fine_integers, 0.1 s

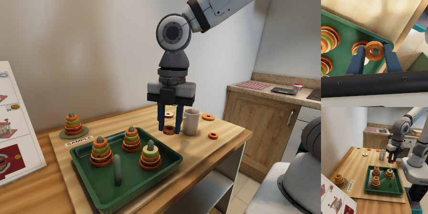R 371 236 116, -1 -1 -100, -87 -49 1, 34. Base. Camera 120 501 306, 69 -63 -34, -66 -75 4
37051,23649,11641,27087,-15746,-50,3351,0,0,0

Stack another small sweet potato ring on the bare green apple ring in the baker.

37931,27880,12120,27111,-15759,-93,3163,-25,1,0
